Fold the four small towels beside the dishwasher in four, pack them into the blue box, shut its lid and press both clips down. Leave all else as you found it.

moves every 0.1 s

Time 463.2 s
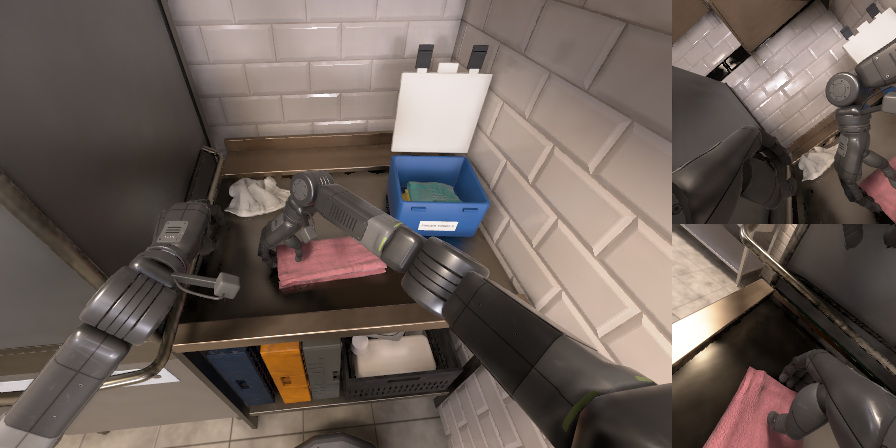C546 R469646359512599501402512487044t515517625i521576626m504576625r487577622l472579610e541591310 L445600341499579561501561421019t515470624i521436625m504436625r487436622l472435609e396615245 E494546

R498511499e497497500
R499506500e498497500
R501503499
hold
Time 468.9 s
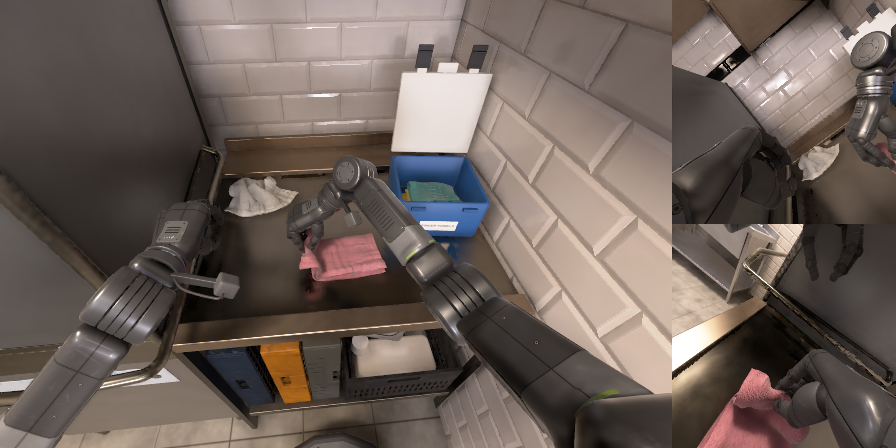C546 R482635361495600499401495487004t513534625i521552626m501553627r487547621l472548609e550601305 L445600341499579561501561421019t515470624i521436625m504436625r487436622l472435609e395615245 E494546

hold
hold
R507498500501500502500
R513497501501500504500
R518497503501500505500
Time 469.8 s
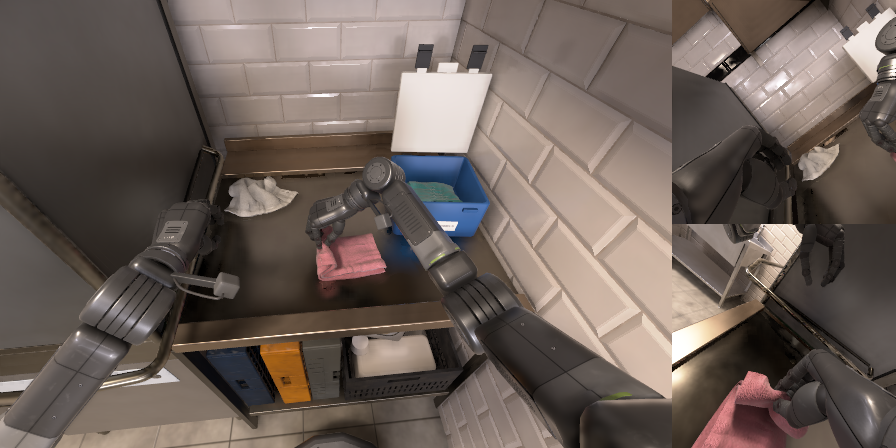C546 R493635364482598501402483487004t513534625i521552626m501553627r487547621l472548609e559605303 L445600341499579561501561421019t515470624i521436625m504436625r487436622l472435609e395615245 E494546

R522503503502499506500
R522504503502499506500
R521504503502500506500
R521505502502500505500
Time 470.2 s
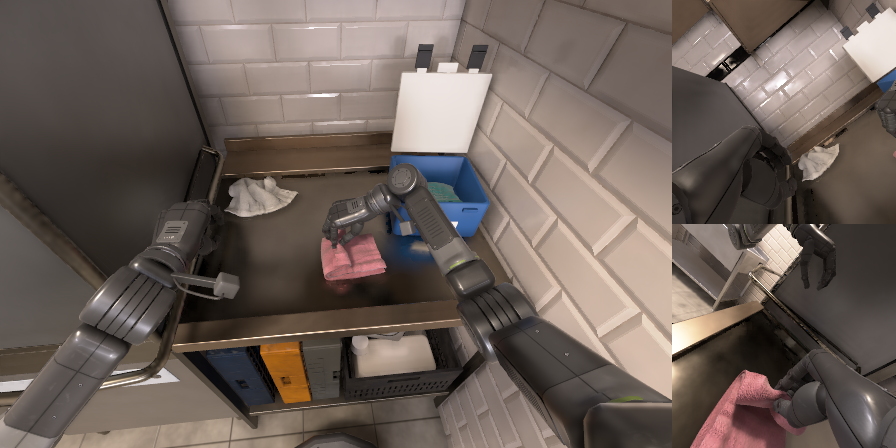C546 R502636366473596504405474486004t514534625i521552626m501553627r487547621l472548609e565607300 L445600342499579561501561421019t515470624i521436625m504436625r487436622l472435609e395615245 E494546

R521507502502499505500
R521508503502499505500
R520509503501500505500
R519510502501500504500i497475488
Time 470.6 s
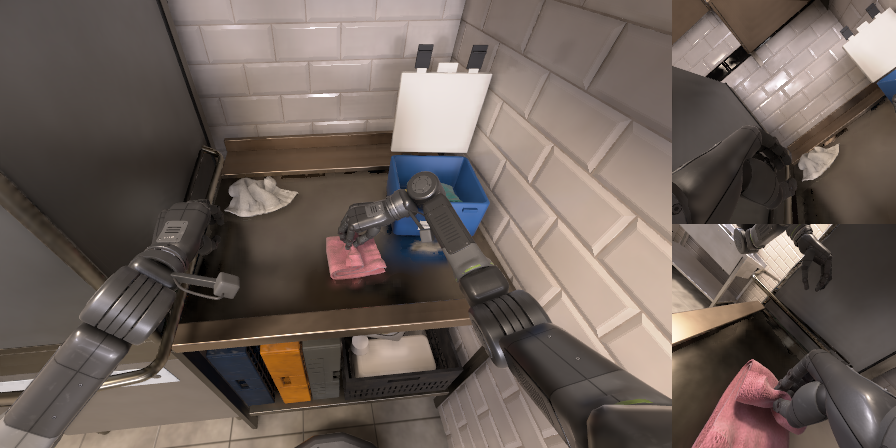C546 R511640367466594506407467484003t514535625i521553626m500553627r487547621l472548609e569608298 L445600342499579561501561421019t515470624i521436625m504436625r487436622l472435609e395615245 E494546

R518510502501499504500
R514507502501499503500
R509504501501500502500
hold
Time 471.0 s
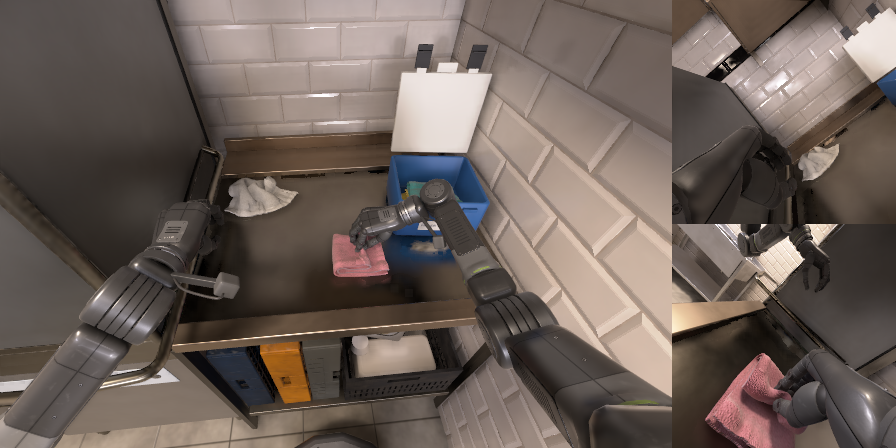C546 R517644369462592508409463483003t514535625i522552626m500553627r487547621l472548609e570608298 L445600342499579561501561421019t515470624i521436625m504436625r487436622l472435609e395615245 E494546

R502500499
hold
hold
R500496499
R500492499
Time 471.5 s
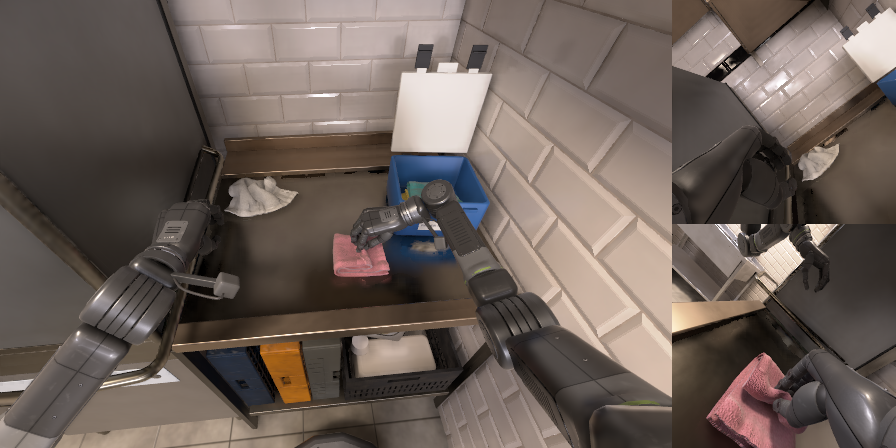C546 R517644369462592508409463483003t514535625i522553626m500553627r487547621l472548609e571608298 L445600342499579561501561421019t515470624i521436625m504436625r487436622l472435609e395615245 E494546

R500489499
R501487499
R502488499
R503491500
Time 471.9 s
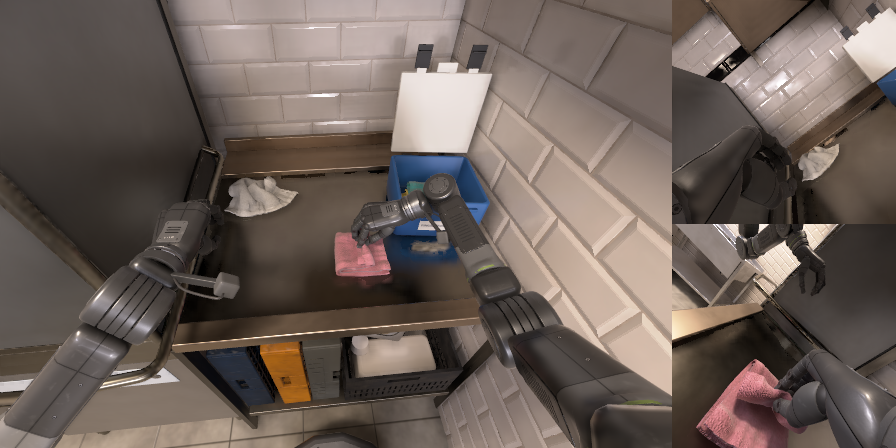C546 R517639369462592508408463483003t514535625i522552626m500553627r487547621l472548609e572608298 L445600342499579561501561421019t515470624i521436625m504436625r487436622l472435609e395615245 E494546

R505497500
R507502500
R507506499
R507508499
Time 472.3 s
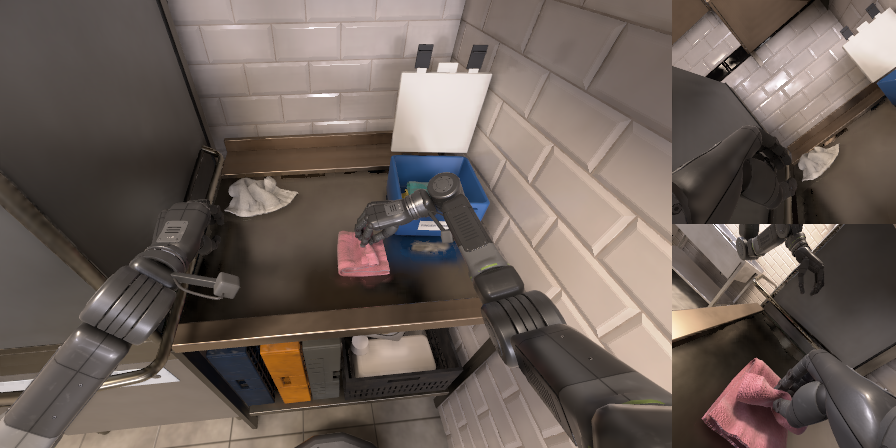C546 R520640369462592508409463483003t514535625i522552626m500553627r487547621l472548609e573608298 L445600342499579561501561421019t515470624i521436625m504436625r487436622l472435609e395615245 E494546

R507510499
R505510500
R504508500
R502505499
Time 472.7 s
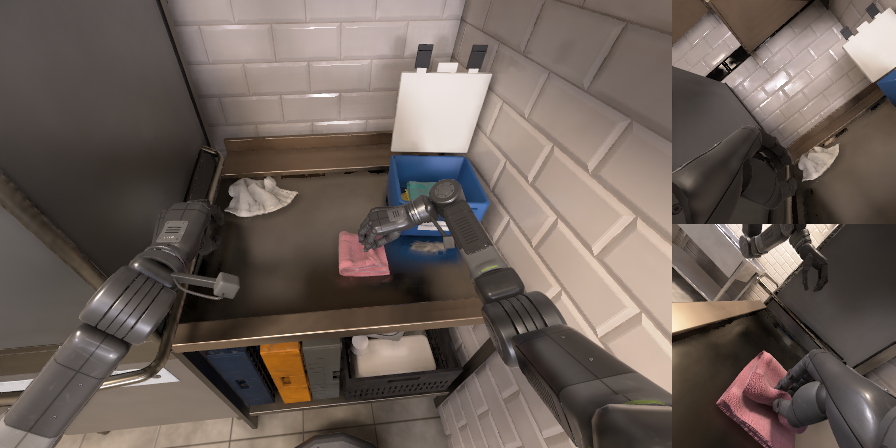C546 R522644369462592508409463483003t514535625i522552626m500553627r487547621l472548609e573608298 L445600342499579561501561421019t515470624i521436625m504436625r487436622l472435609e395615245 E494546

R501502499
hold
hold
Rt505535484i497479490m504487493r500502501l500502500
Rt503518493i499493496m503497496r500509501l499509501
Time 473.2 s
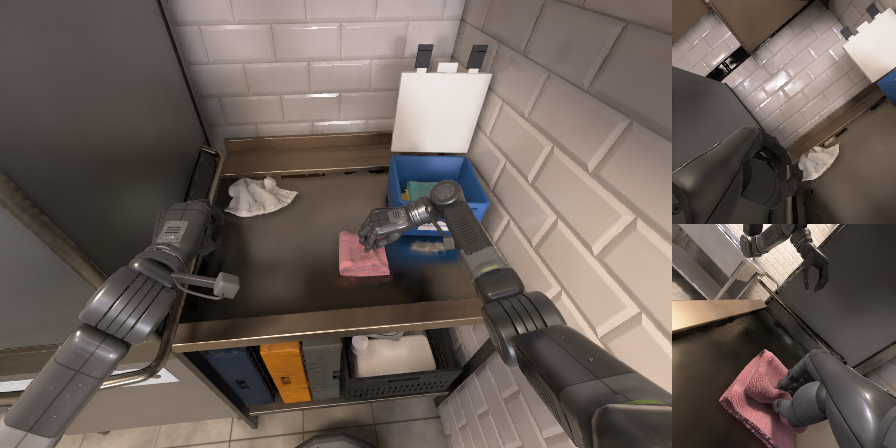C546 R522645369462592508409463483003t514535625i522553626m500553627r487547621l472549609e573608298 L445600342499579561501561421019t515470624i521436625m504436625r487436622l472435609e395615245 E494546

Rt501497499i499510500m502511499r499520502l499521501
Rt501489500i499515500m503515498r500519500l501517500
Rt501487500i499518499m502514498r501513500l501513499
Rt501489500i499512498r501506499l501507499
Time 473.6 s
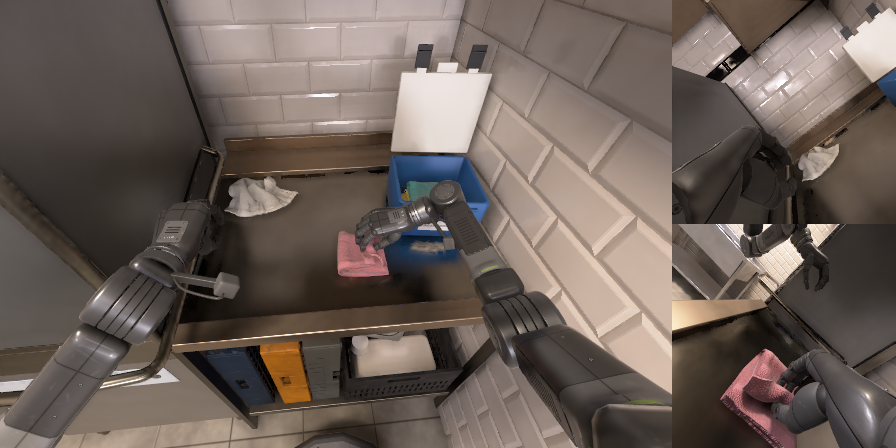C546 R522645369462592508409463483025t515527624i521567626m503567625r487567622l472568610e573608298 L445600342499579561501561421019t515470624i521436625m504436625r487436622l472435609e395615245 E494546

Rt500496500i500503499m501503500
Rt500500501m500499500
Rt500503500i500501500m500501500r500499500l500499500
Rt500511499i500499500m500499500r500497500l500497500
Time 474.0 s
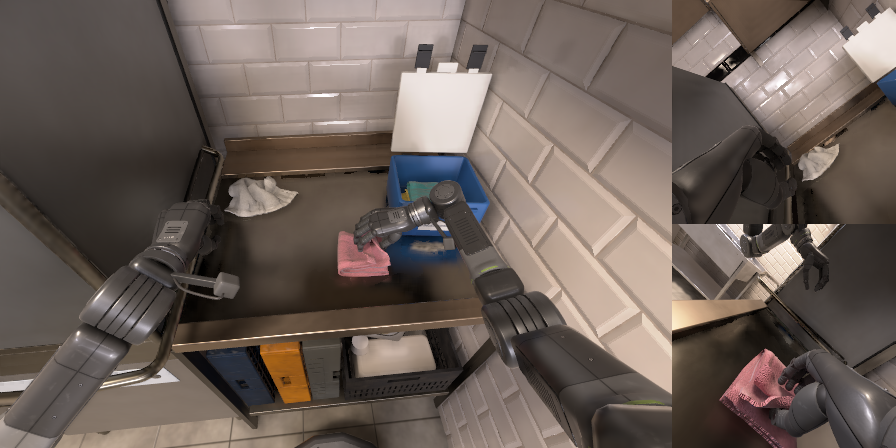C546 R522645369462592508409463483032t515524625i521571625m504570625r487569622l472572609e573608298 L445600342499579561501561421019t515470624i521436625m504436625r487436622l472435609e395615245 E494546

Rt501516496i500495499m500497499l500496500
hold
Rt500506498r500498500l500498500
Rt500498501i500500501m500499500l500498500
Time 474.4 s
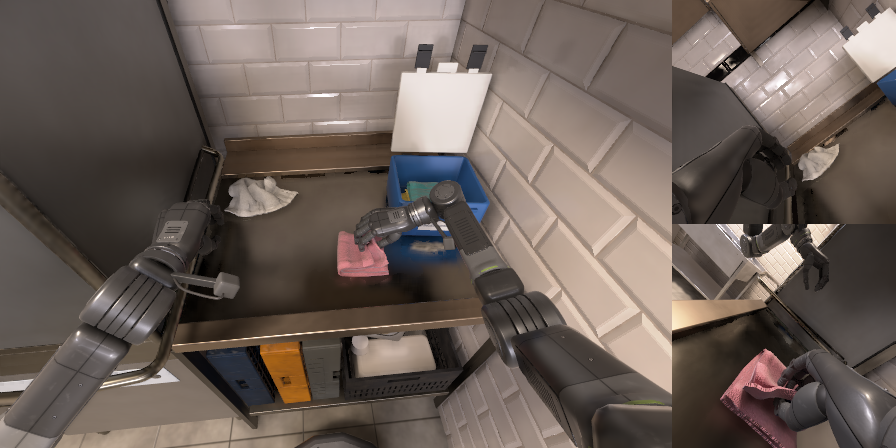C546 R522645369462592508409463483014t516538621i521566624m504567624r487566622l472568609e573608298 L445600342499579561501561421019t515470624i521436625m504436625r487436622l472435609e395615245 E494546

Rt499495502i500502501r500498500
Rt499495502m500500501
Rr500498500l501498500
Rt500498501
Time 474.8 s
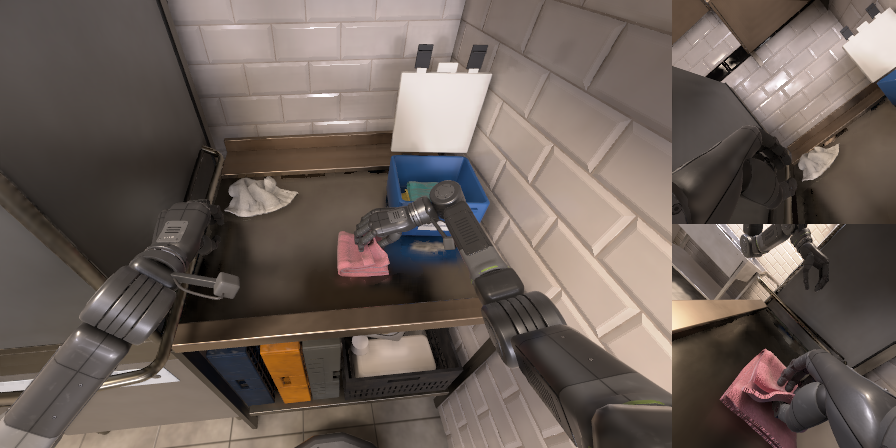C546 R522645369462592508409463483020t515533623i521568625m504567625r487564622l472566609e573608298 L445600342499579561501561421019t515470624i521436625m504436625r487436622l472435609e395615245 E494546

Rt500498501m500499500
Rl500499500
Rr500499500
hold
Rt500498500i500501500m500501500r500501500l500501500
R500499499500500498500t500491500i500506500m500507500r500509500l499509501
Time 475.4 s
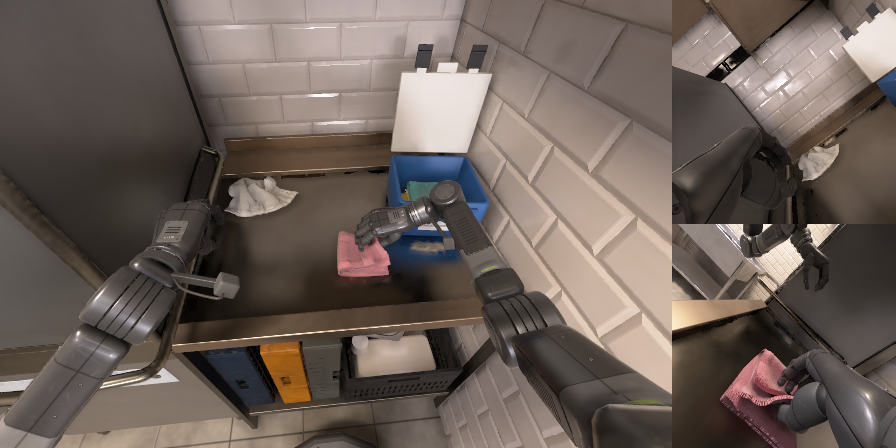C546 R522645369462592508409463483022t515531624i521568625m504566625r487563622l473565609e573608298 L445600342499579561501561421019t515470624i521436625m504436625r487436622l472435609e395615245 E494546

R499498499500501495500t500484500i500512500m500513500r500517500l500515501
R498497499500501493500t500483500i500512500m500514500r500514500l500513500
R498498499499501493500r500511500l501512499
R498498499499501493500
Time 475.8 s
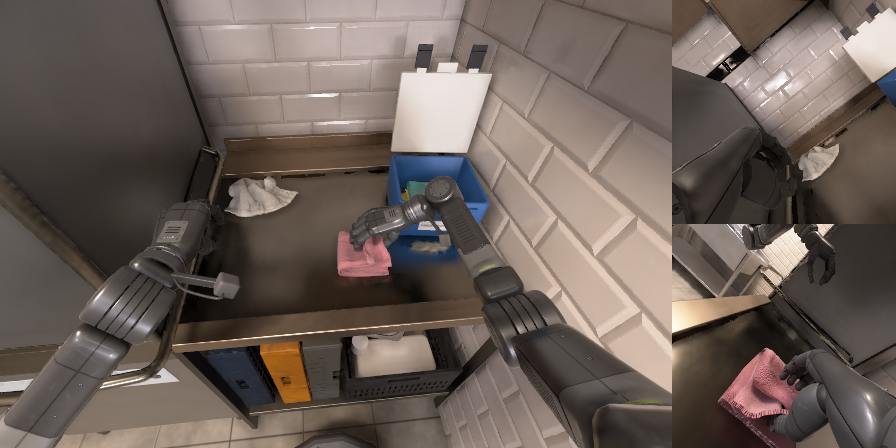C546 R522645369470595507405471485052t515514624i521581625m504581625r487579622l472580610e573607298 L445600342499579561501561421019t515470624i521436625m504436625r487436622l472435609e395615245 E494546

R498499499499501492500
R498499499499500493500
R498500499499500493500
R498500499499501493500
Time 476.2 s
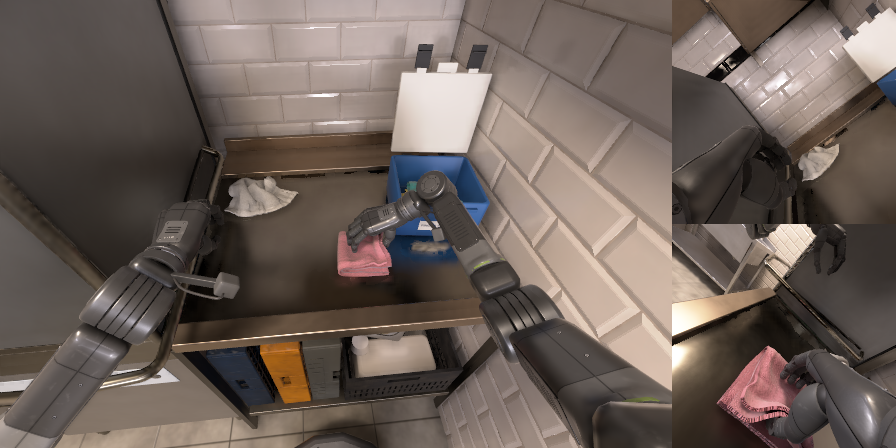C546 R521645369481598506403482486055t515512624i521581625m504582625r487582622l473584609e572606300 L445600342499579561501561421019t515470624i521436625m504436625r487436622l472435609e395615245 E494546

R498499499500501494500
R499499499500500495500
R500500499
R500500499500500499500
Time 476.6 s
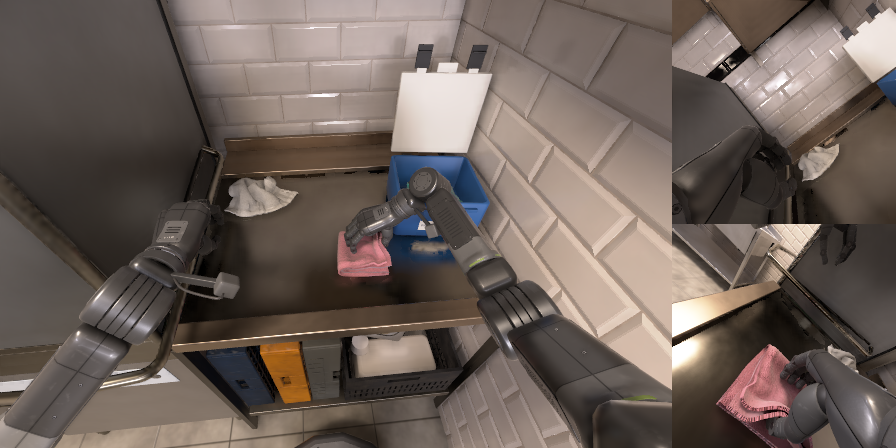C546 R521645369489599505402489486055t515512624i521581625m504582625r487582622l473584609e571605301 L445600342499579561501561421019t515470624i521436625m504436625r487436622l472435609e395615245 E494546

hold
hold
R504497498501500504500
R509496497501499508500
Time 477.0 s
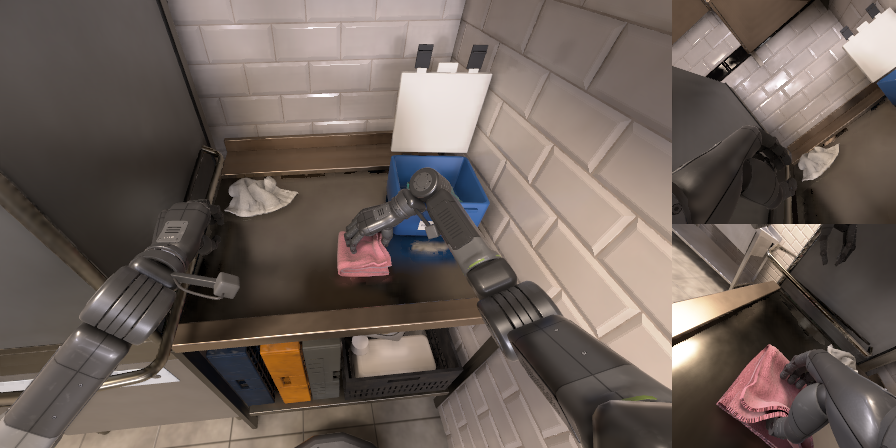C546 R521645369487599506402488486055t515512624i521581625m504582625r487582622l473584609e572606300 L445600342499579561501561421019t515470624i521436625m504436625r487436622l472435609e395615245 E494546

R514495497502499509500
R515493497502499508500
R512491496
R508489497500500500500
